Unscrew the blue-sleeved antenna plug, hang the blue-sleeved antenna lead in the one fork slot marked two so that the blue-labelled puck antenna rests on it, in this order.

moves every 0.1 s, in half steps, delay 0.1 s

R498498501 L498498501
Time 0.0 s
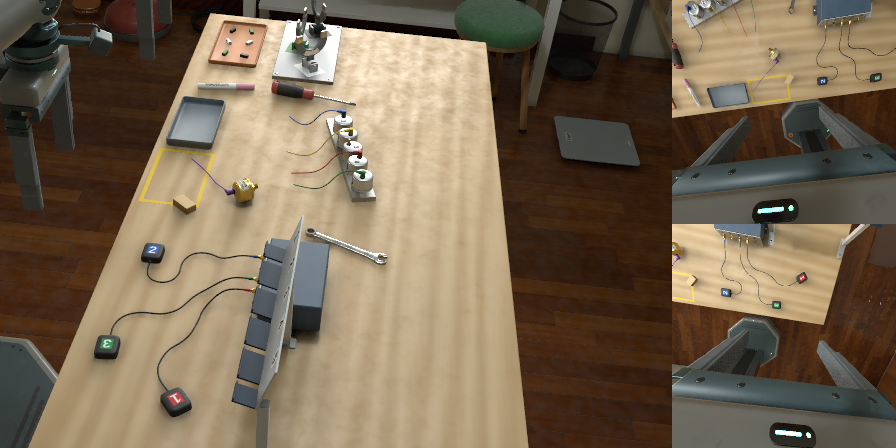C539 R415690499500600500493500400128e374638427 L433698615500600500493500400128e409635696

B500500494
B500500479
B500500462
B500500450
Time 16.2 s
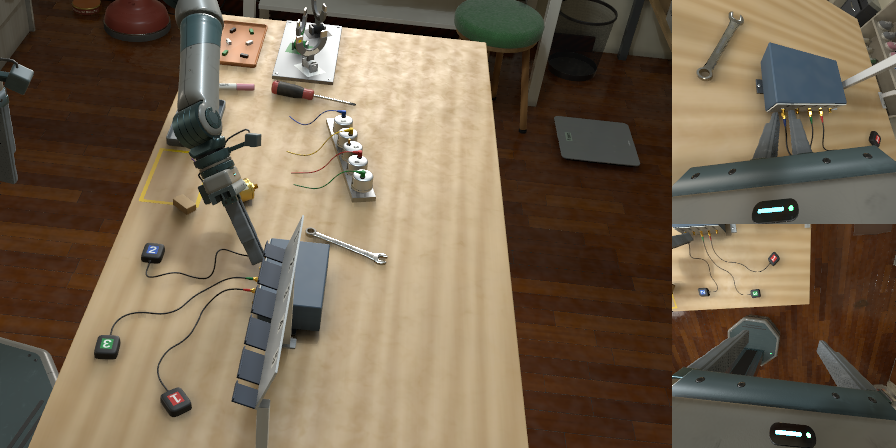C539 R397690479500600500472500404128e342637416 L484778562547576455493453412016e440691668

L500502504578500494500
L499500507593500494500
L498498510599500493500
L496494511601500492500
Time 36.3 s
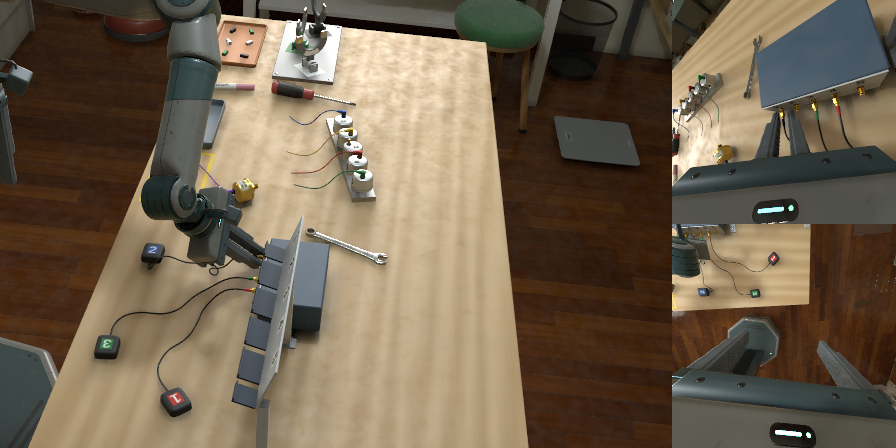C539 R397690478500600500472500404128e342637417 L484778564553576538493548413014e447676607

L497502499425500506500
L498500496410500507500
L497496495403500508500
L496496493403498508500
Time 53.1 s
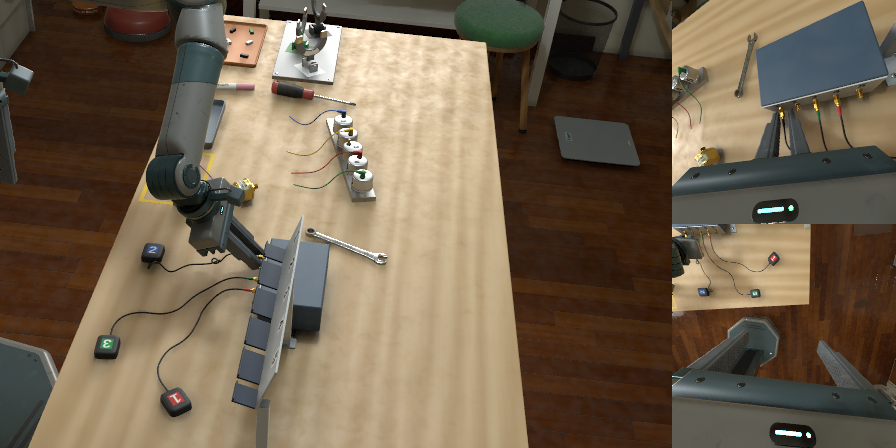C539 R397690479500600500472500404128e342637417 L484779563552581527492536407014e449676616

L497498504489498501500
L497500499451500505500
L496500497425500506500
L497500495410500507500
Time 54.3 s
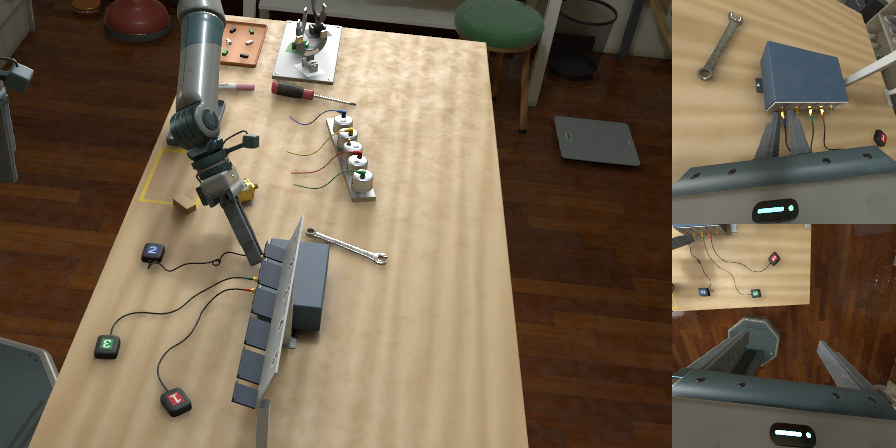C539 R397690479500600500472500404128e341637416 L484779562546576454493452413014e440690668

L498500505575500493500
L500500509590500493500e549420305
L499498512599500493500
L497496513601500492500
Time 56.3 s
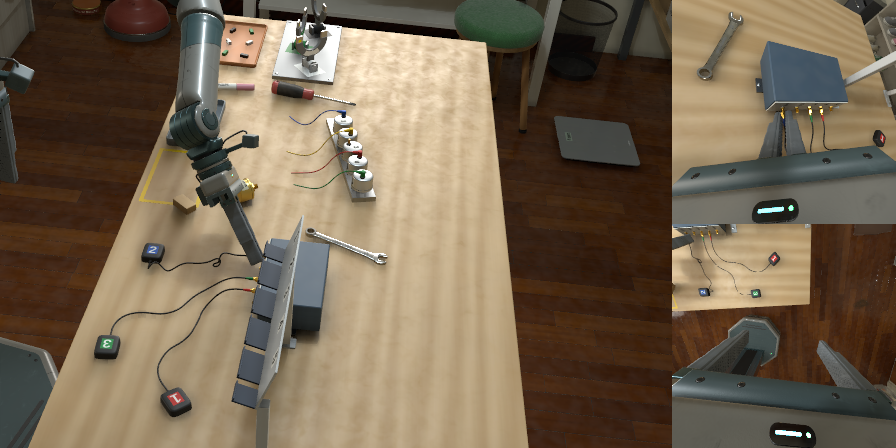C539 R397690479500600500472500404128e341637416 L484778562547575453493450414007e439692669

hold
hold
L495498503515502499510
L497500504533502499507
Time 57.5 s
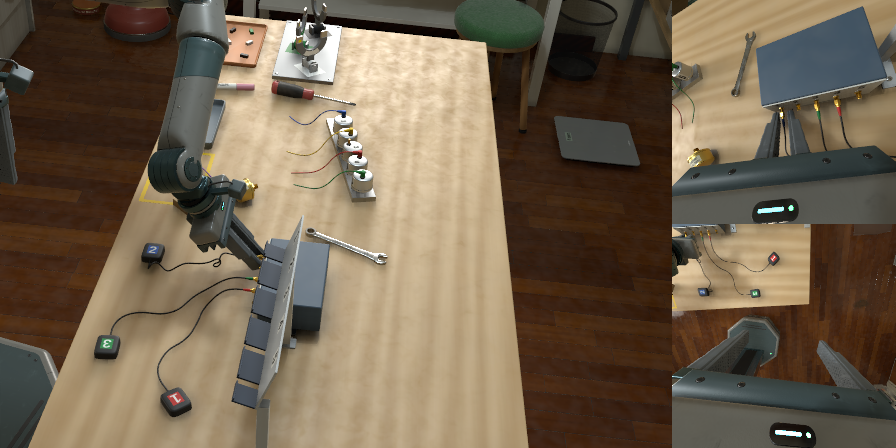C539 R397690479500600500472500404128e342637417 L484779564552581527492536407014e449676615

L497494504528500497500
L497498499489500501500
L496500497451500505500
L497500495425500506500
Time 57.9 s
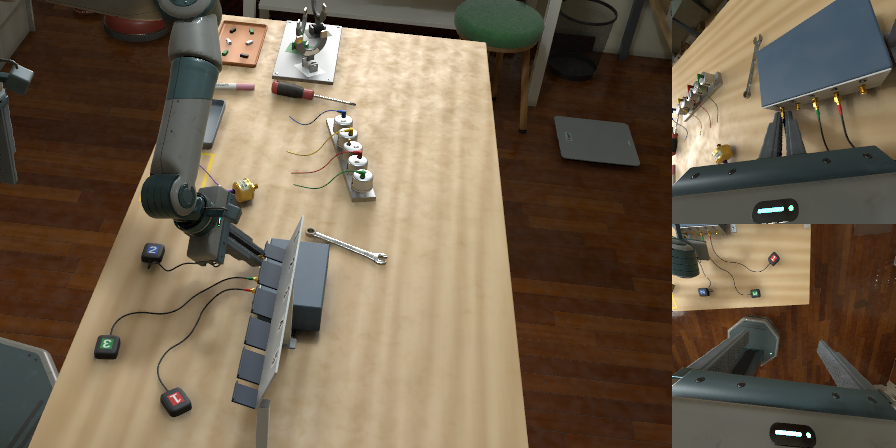C539 R397690479500600500473500404128e342637417 L484779564552580530493539408007e448675613

L497500495410500507500
L496500493405500507500
L495498494403498508500
L495496494406498509500
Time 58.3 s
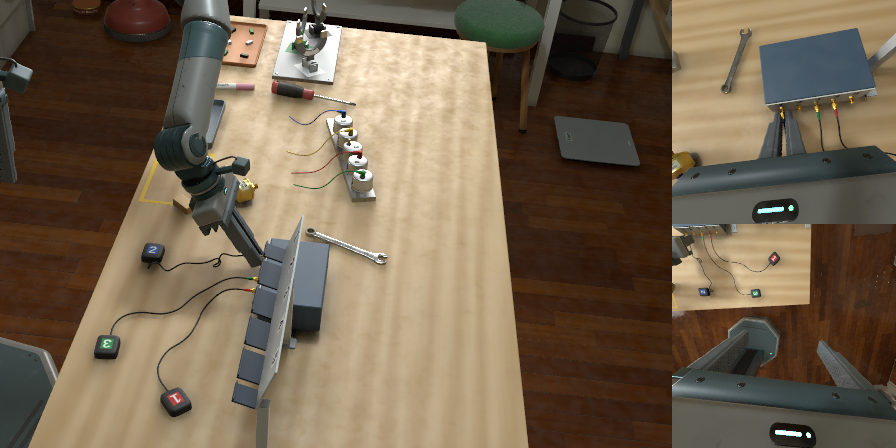C539 R397690479500600500472500404128e341637417 L484779563550586491491494401007e449677638

L493494495419500507500
L494494496435502504500
L496494500458500501500
hold
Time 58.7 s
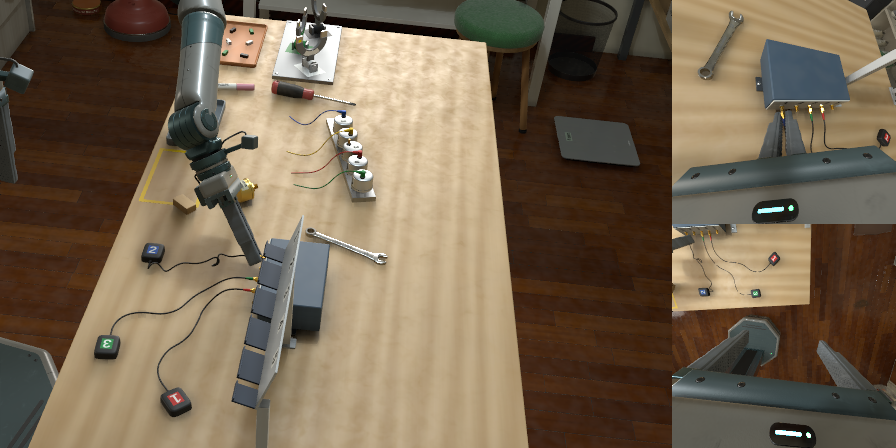C539 R397690479500600500472500404128e341638416 L483778562546575453493450413007e440691669

hold
hold
L498500501
hold
L492498502502500499500
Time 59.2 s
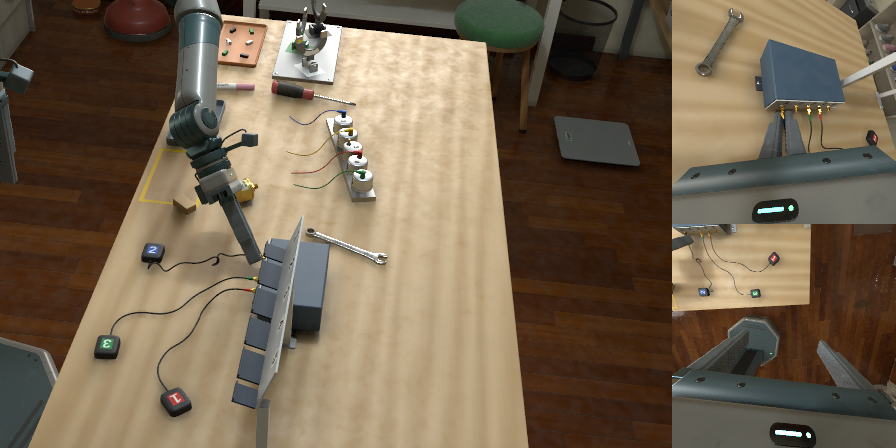C539 R397690479500600500472500404128e341637417 L483778562546574451494447415007e438692671

L484498504506502499500e507488487
L478496505513502500500
L478496505518504504500
L479498506523506511500
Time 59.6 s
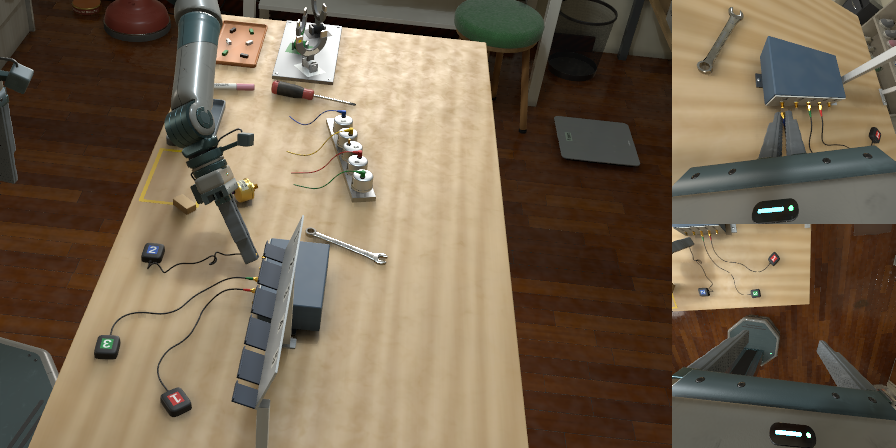C539 R397690479500600500472500404128e342637417 L480778562546576454493452413007e440689669

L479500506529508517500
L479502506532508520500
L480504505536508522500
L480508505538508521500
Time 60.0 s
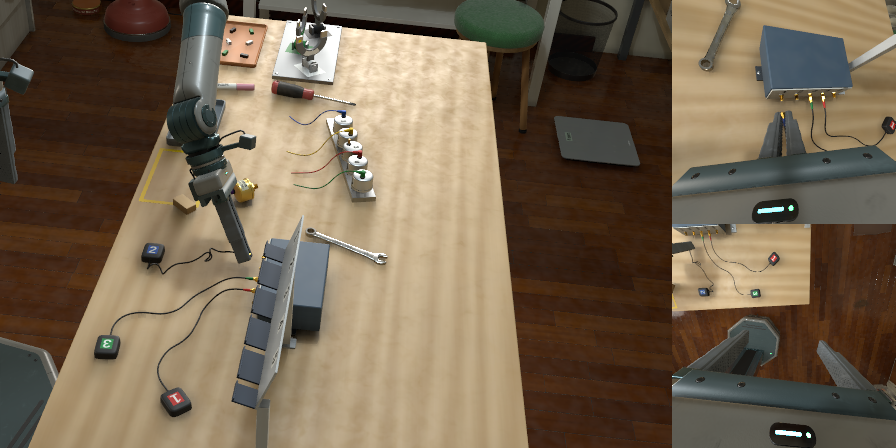C539 R397690479500600500472500404128e342637417 L477779563537585464493464407007e443682663

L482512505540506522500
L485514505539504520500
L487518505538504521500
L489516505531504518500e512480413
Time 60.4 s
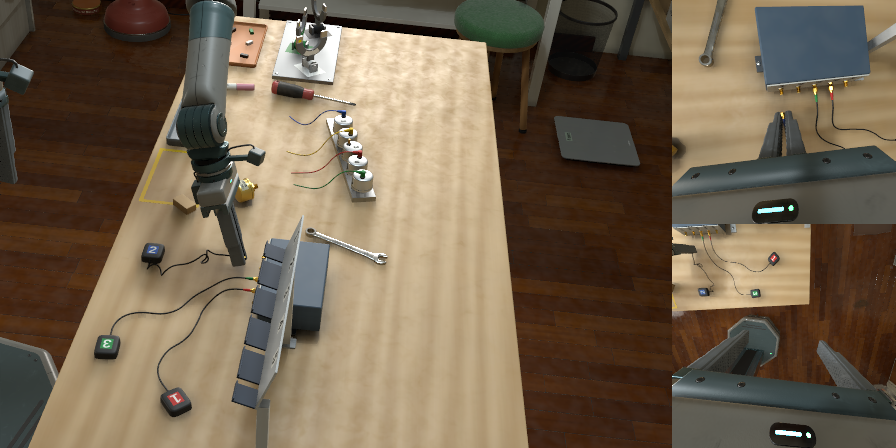C539 R397690479500600500472500404128e342637417 L475781564525595483493484402007e447673649

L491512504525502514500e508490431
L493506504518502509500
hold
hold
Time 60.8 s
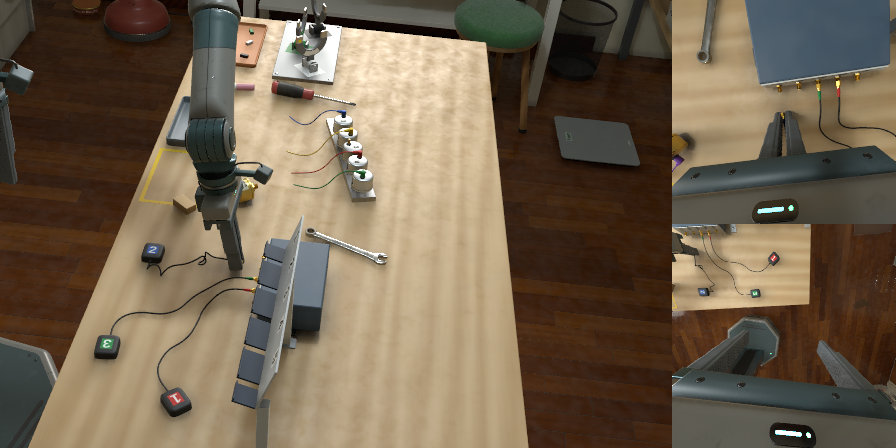C539 R397690479500600500472500404128e341638417 L474783564517598496492498400007e449670637

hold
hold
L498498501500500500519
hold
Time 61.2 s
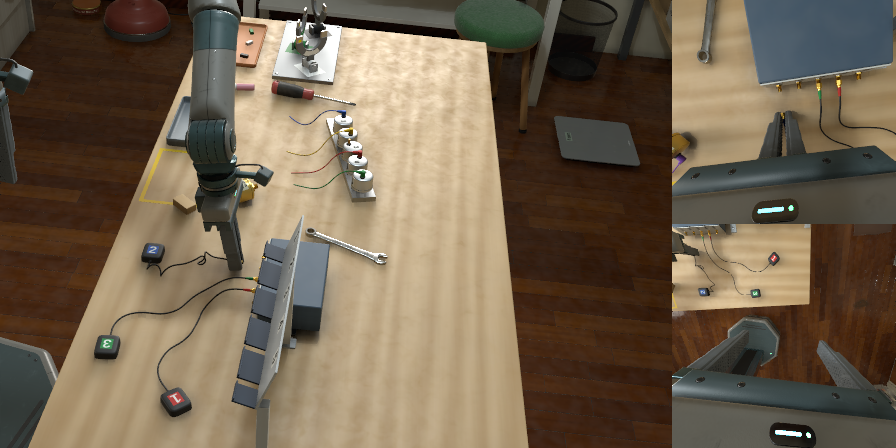C539 R397690479500600500472500404128e341638417 L474783564517599497492499400008e449670636

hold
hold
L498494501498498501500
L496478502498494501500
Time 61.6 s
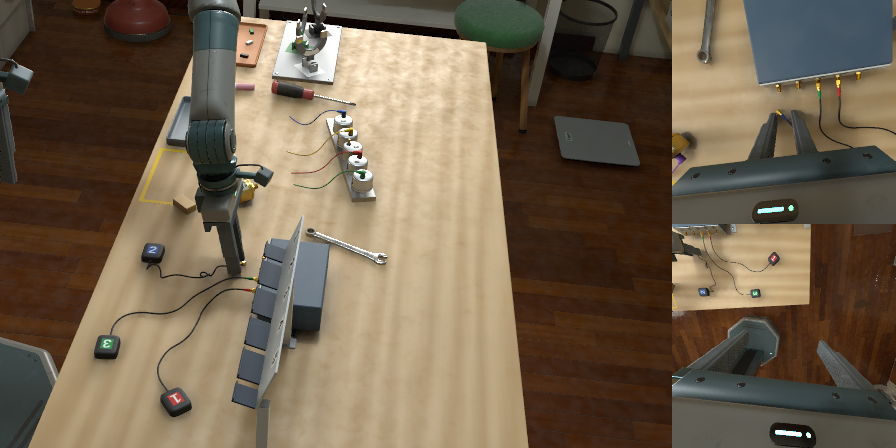C539 R397690479500600500472500404128e341638417 L474783564517599497492499400026e449670636

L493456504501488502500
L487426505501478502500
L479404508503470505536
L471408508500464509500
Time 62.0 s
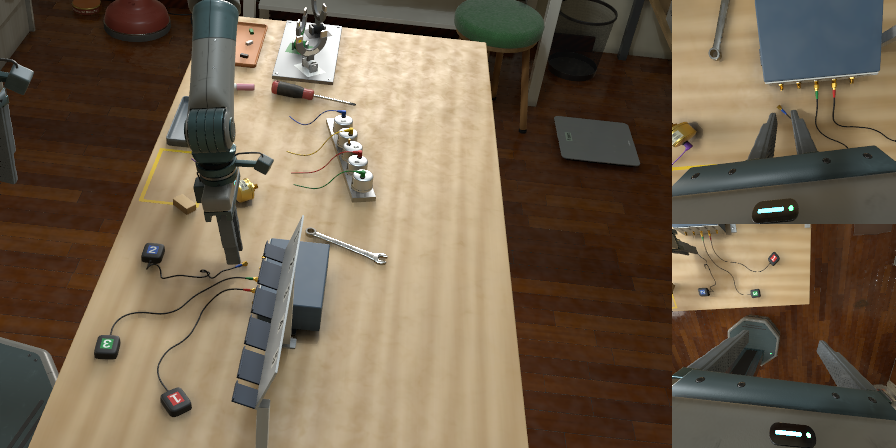C539 R397690479500600500472500404128e341638417 L473776564516599499500499400026e449666637

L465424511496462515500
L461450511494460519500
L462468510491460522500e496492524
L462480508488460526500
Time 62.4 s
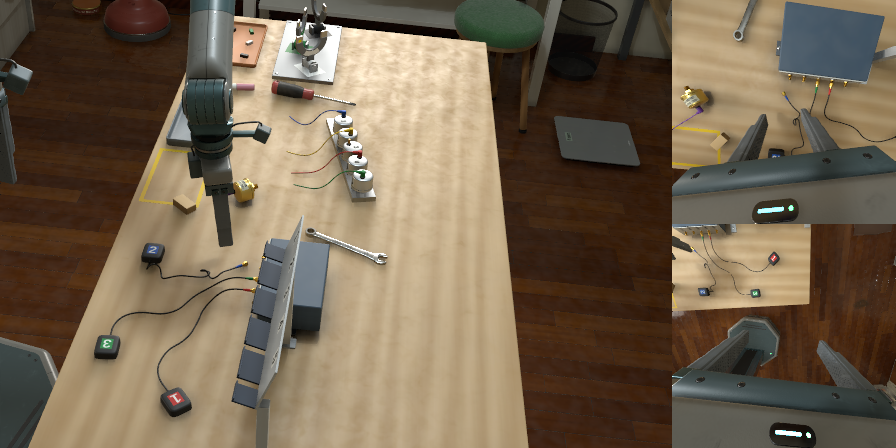C539 R397690479500600500472500404128e341638417 L467764565508600499522497402062e448659641

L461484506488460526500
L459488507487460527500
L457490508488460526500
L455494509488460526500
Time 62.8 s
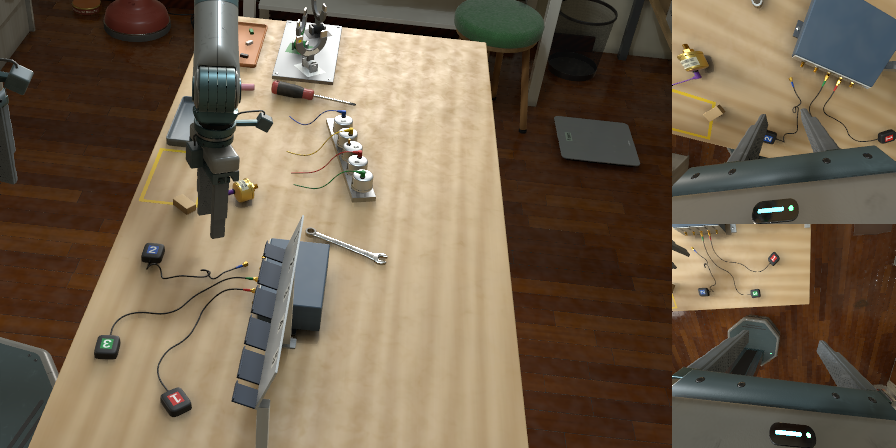C539 R397690479500600500472500404128e341637417 L460761567493599492547496412062e447660648

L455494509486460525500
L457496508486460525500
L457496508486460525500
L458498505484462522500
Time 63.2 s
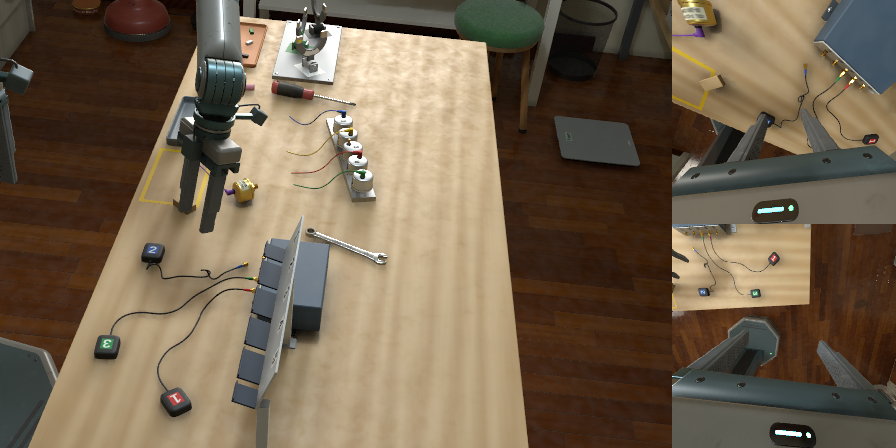C539 R397690479500600500472500404128e341637417 L454761568483597483564497423062e446663655

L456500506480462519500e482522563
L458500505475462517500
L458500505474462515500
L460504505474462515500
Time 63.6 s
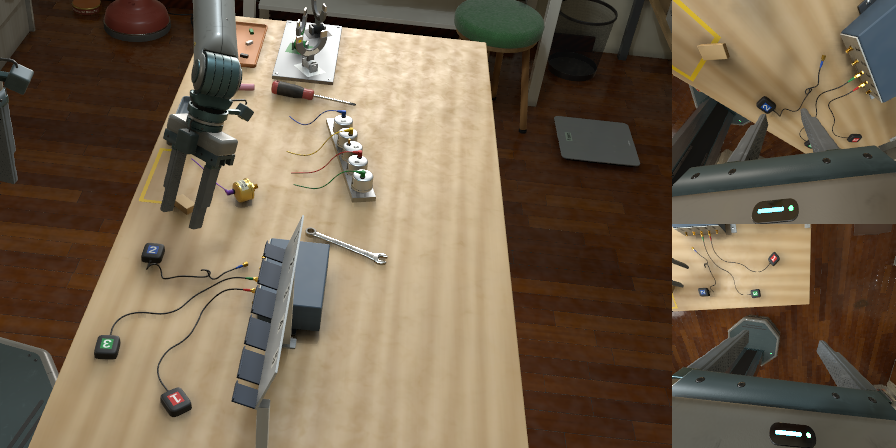C539 R397690479500600500472500404128e341637416 L446761568478591466581497441062e441667668

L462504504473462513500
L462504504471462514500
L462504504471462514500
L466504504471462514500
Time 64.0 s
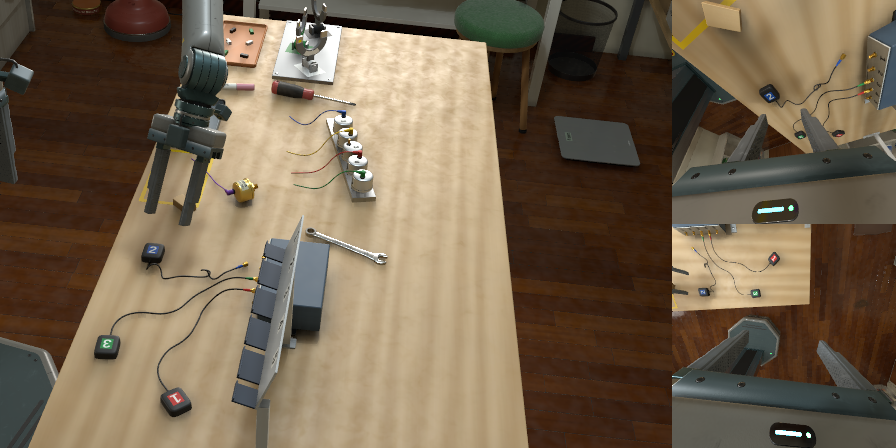C539 R397690479500600500472500404128e341637416 L441762569480584450591496459062e437672678

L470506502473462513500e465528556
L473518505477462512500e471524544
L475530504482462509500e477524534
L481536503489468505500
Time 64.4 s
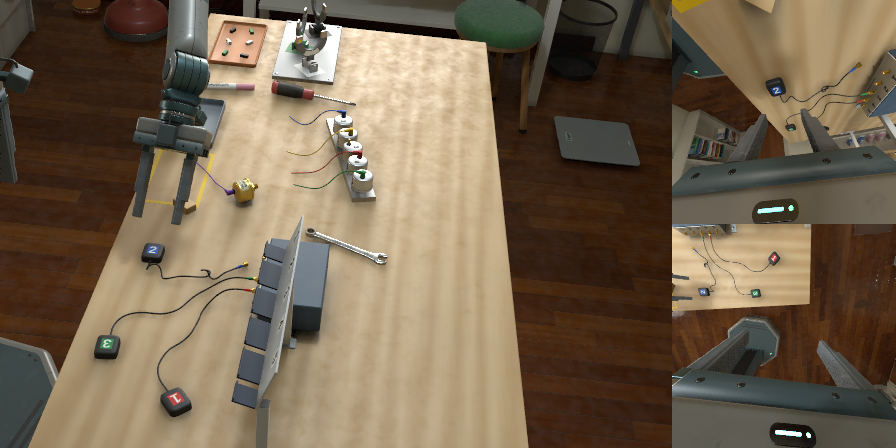C539 R397690479500600500472500404128e341638417 L436764569488575435598499480062e431676688

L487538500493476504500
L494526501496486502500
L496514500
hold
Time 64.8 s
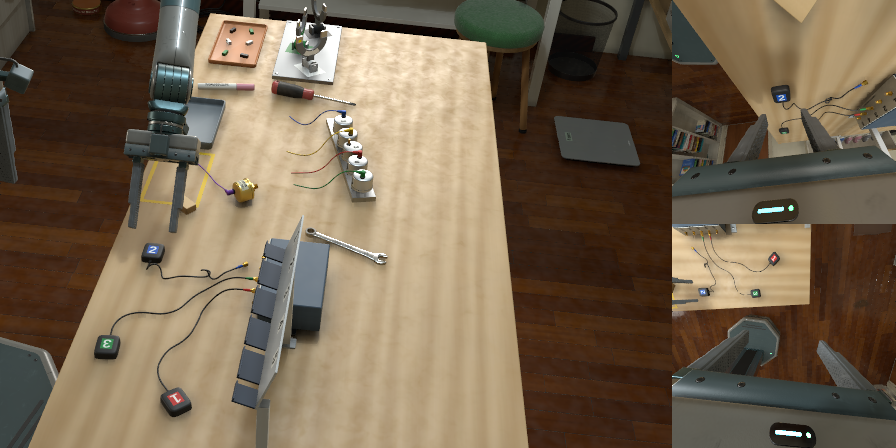C539 R397690479500600500472500404128e342637417 L435770570495572431600500493062e429681691

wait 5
L497500499
hold
hold
hold
L496516500
L496534500500500500490
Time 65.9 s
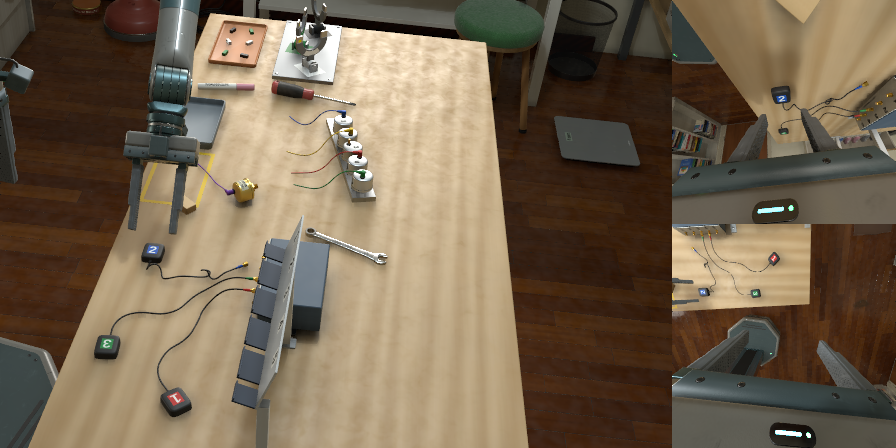C539 R397690479500600500472500404128e342637417 L435771569495572431600500493062e429682691

L496546500
L497546499e507528483
L497540499e506524486
L497534499e506520486
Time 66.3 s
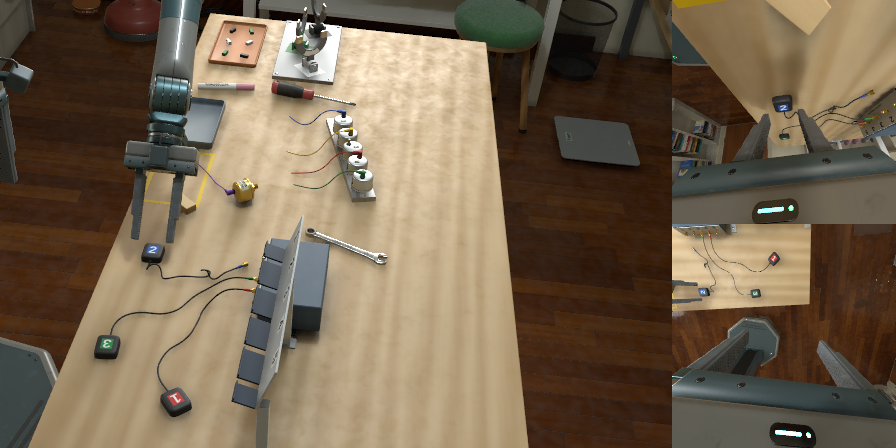C539 R397690479500600500472500404128e342637417 L434778569495572431600501493052e429687689

Le503514492
L498510501
hold
hold
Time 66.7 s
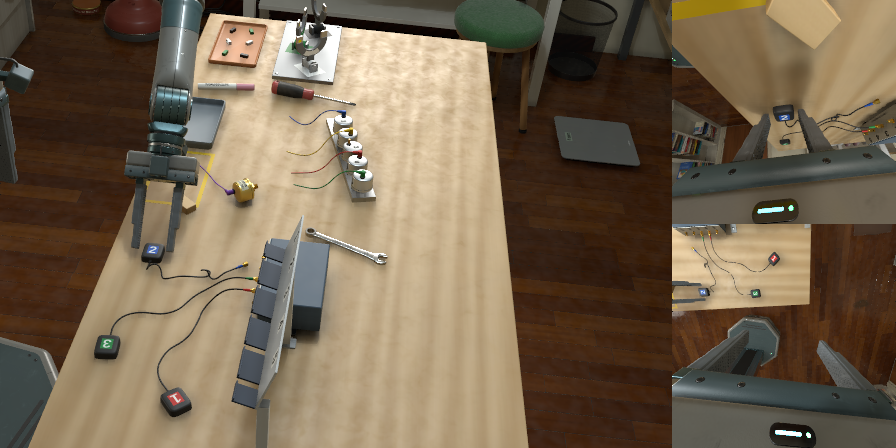C539 R397690479500600500472500404128e342637417 L434781569495572431600501493052e429689688

hold
L497500499501500497460
L496500500501500497460
L496500500500500500463
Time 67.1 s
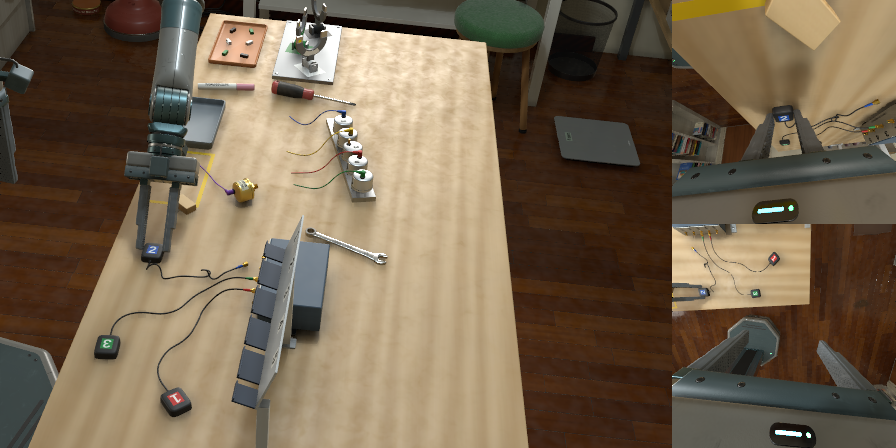C539 R397690479500600500472500404128e342637417 L435782569495572431600500493037e429689688

hold
L498498501500500500500
hold
hold
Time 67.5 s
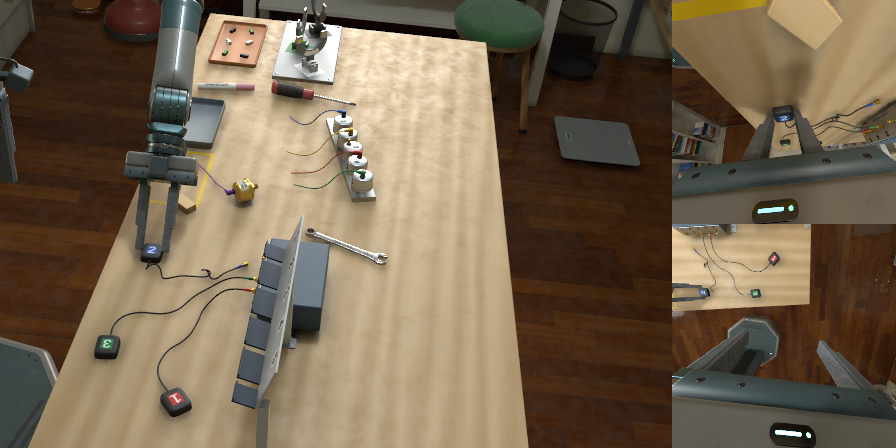C539 R397690479500600500472500404128e342637417 L434782569495572431600500493037e429689688

hold
L498480501e505482497
L499458498502502499500
L500428496505508497500
L502408490513516494500
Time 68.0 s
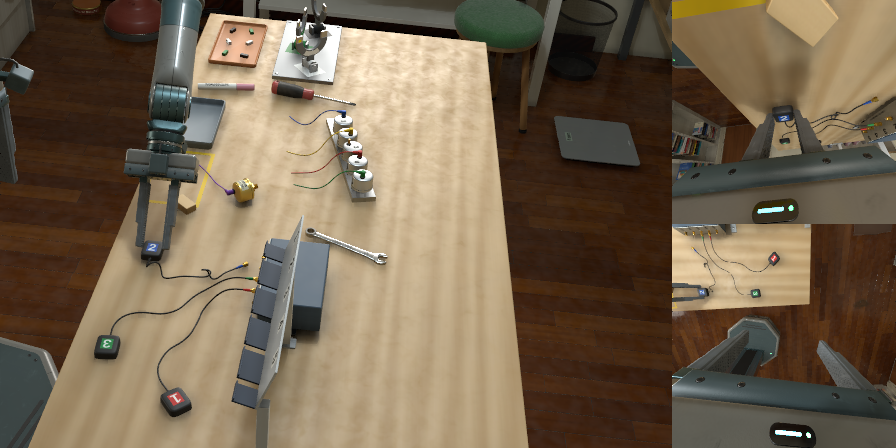C539 R397690479500600500472500404128e342637417 L434779569495572431600500493037e429687689

L503394487521526492500
Re504502500 L504388485524532490500e535392449
L504384485529536490500
L505382484529538490500
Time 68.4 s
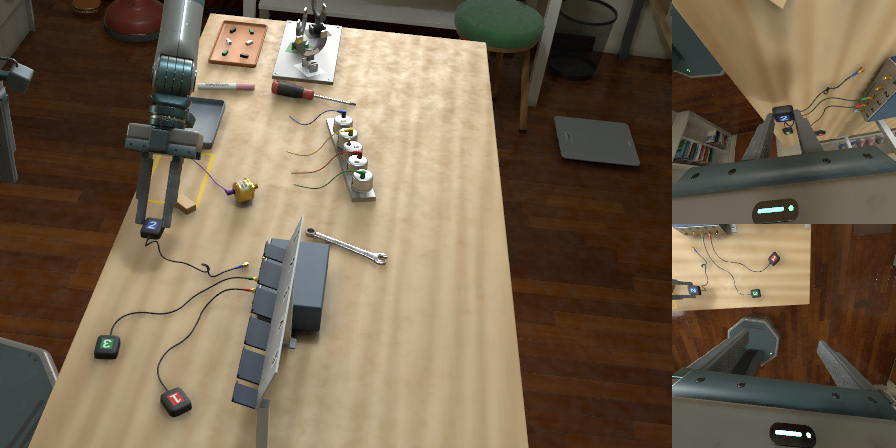C539 R397690479500600500472500404128e342638417 L436764568491578439598497482037e433673685

L507384483529538490500
L508386480529538490500
L512394476528538488500e523410412
L516400470529538487500
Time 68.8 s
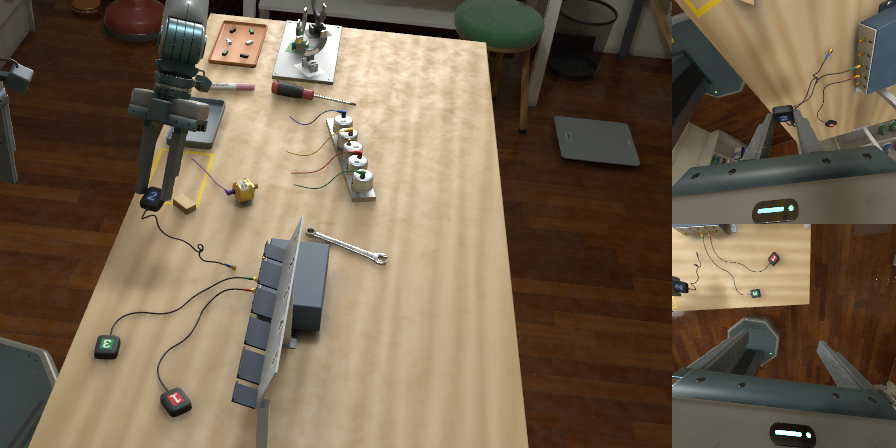C539 R397690479500600500472500404128e342638416 L437743564484589457591496458037e438653671

L520410463529538487500
L522420455528538488500
L526432449523538484500
L530442444521536478500
